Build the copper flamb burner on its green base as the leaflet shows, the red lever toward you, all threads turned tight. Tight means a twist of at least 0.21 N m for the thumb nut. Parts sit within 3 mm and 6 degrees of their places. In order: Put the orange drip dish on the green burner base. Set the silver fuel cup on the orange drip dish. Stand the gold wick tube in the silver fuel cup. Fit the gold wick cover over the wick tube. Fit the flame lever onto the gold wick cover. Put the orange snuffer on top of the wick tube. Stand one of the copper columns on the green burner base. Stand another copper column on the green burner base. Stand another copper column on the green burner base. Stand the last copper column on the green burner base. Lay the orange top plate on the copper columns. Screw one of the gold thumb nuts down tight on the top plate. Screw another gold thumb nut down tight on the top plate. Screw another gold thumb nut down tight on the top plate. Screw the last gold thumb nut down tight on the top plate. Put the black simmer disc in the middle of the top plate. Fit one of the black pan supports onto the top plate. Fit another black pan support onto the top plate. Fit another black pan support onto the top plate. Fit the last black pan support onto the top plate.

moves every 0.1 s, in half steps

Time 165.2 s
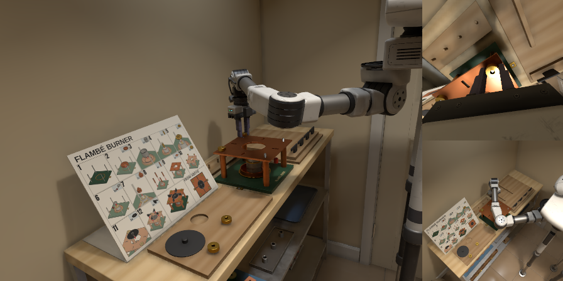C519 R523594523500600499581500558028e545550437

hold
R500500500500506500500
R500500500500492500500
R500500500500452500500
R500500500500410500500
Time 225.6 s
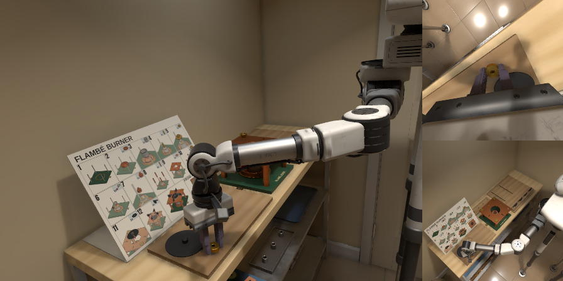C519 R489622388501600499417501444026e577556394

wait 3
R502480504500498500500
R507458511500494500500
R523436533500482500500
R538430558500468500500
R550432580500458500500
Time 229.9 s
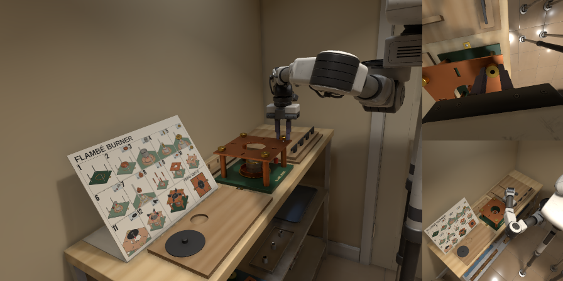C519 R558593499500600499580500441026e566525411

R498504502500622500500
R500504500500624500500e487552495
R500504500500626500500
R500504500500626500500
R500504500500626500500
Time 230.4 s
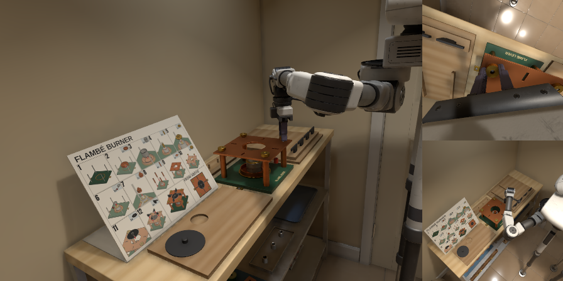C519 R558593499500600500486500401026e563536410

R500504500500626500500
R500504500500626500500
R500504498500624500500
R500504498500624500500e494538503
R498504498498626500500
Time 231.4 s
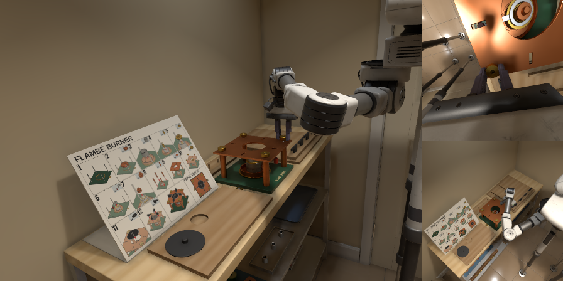C519 R558594500500600500419500559026e560548411

R498504498500626502500
R496504498500626502500
R496504500500626502500e500508502
R496504500500624502500e502488500
R496504500500624502500
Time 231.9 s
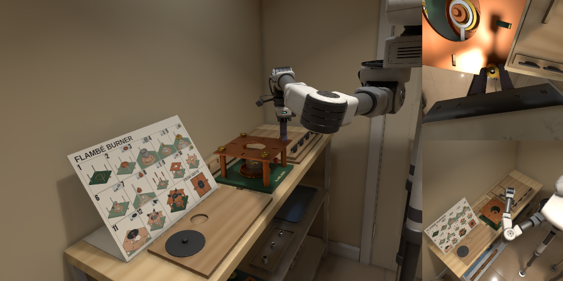C519 R558594499500600500525500597026e560547411

R496504500500626502500
R496504500500626502500e500502502
R496504500500626502500e504484496
R498504500500616502510
R498504500500576500500
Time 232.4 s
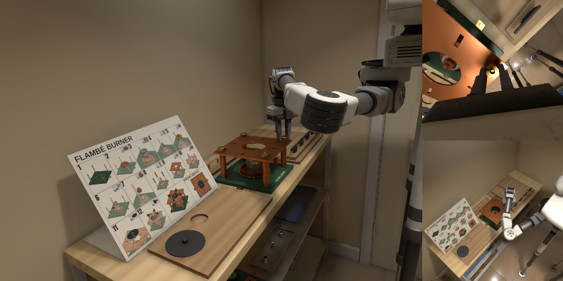C519 R558594499500600499596500527026e560547411

R498504502500532500500
hold
hold
hold
R500498498500494500500
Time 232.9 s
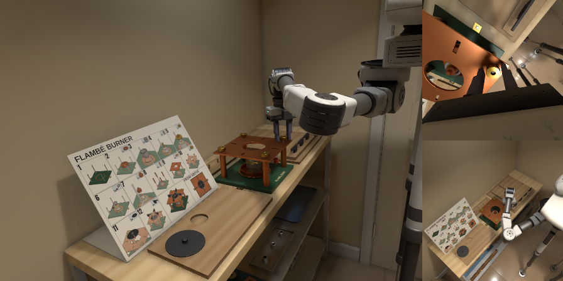C519 R558594499500600499598500521036e560549411

R500498498500454500500
R500500500500410500500
R500500500500386500500
R500500500500380500500
R500500500500380500500
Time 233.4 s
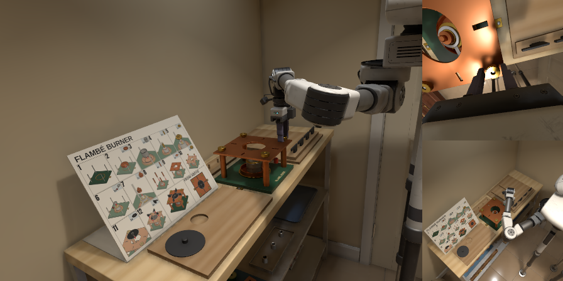C519 R558594499500600499550500586036e561543410

R500500500500380500500
R500498500500380500500
R500498500500378500500
R500500500500378500500
R500500500500380500500
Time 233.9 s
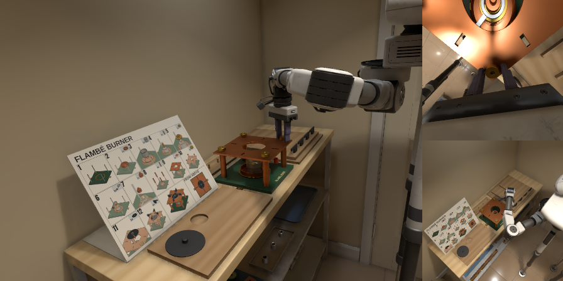C519 R558594499500600499449501586036e563534410

R500500500500380500500
R500500500502380500500
R500500500502380500500
R500500500500380500500e508476503
R500498500500380500500e502492504
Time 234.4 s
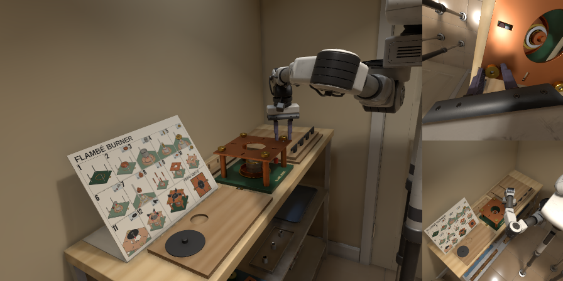C519 R558594499500600499400500499036e566524411

R500498500500380500500e502494500
R500500500500380500500e498504498
R500500500500378500500e500498502
R500500500500378500500e496512500
R500500500500380500500
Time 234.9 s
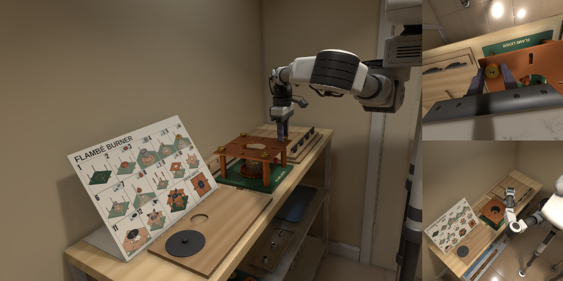C519 R558594499500600499453500412036e566524411

R500500500500380500500e500500500
R500498500500380500500e500500500
R500498500500380500500e502496500
R500500500500380500500e498504500
R500500500500378500500e502496500
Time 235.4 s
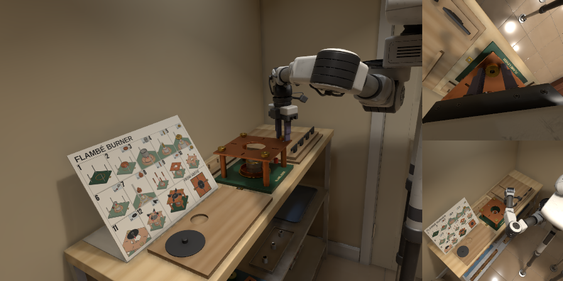C519 R558593499500600500553500415036e566524411

R500500500500386500464
R500500500500426500500
hold
R500500500500496500500
hold
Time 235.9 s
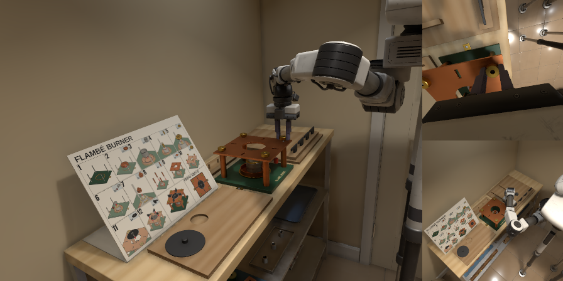C519 R558593499500600500584500445026e567521411

hold
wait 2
R498500500500546500500
R498500500500594502500
R498500500500620502500e483552494
R498500500500622500500
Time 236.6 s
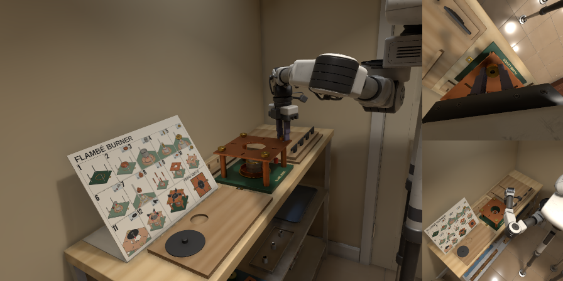C519 R558593499500600499536499407026e565526410

R498500500500620500500
R498500500500620502500
R498500500500620500500
R498500500500620500500
R498500500500620500500
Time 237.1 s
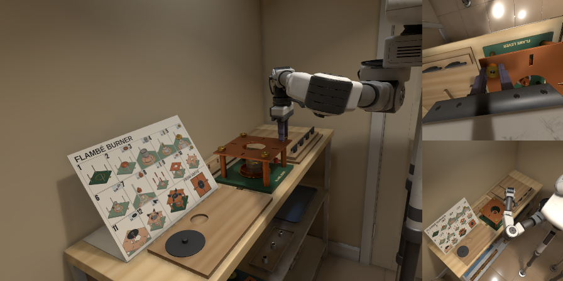C519 R558594499500600499437500422026e562537410

R498500500500620500500
R498500500500620500500
R498500500500620500500
R498500500500620500500
R498500500500620500500
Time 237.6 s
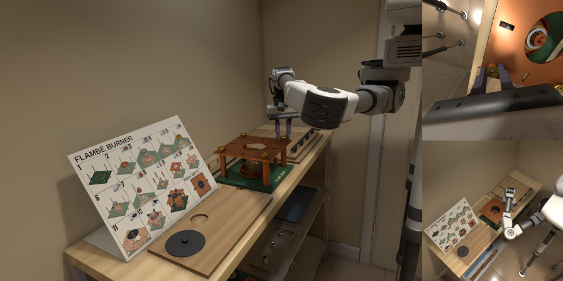C519 R558594499500600499401500516026e560545411

R498500500500620500500e498510502
R498500500500620500500e500500498
R498500500500620500500
R498500500500620500500e498510500
R498500500500620500500e502490496
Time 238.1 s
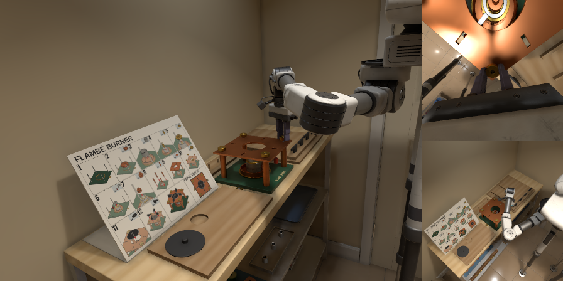C519 R558594499500600499465501594026e560548411

R498500500500620500500
R498500500500620500500
R498500500500622500500e500502498
R498500500500622500500e505482494
R498500500500620500500
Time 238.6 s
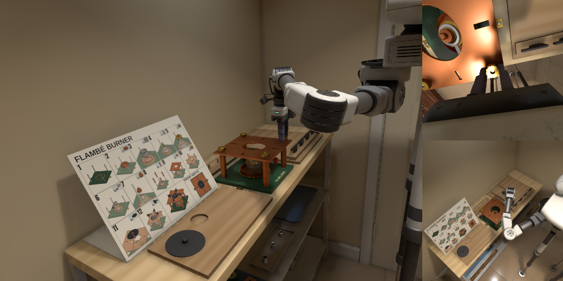C519 R558594499500600500565500576026e560547411

R498500500500620500500
R498500500500612500510
R498500500500574500500
hold
hold
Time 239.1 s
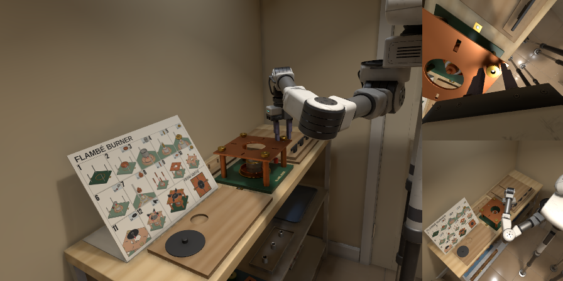C519 R558594499500600499597500522036e559551411

R500502500500492500500
R500500500500452500500
R500500500500410500500
R500500500500386500500
R502500500500380500500
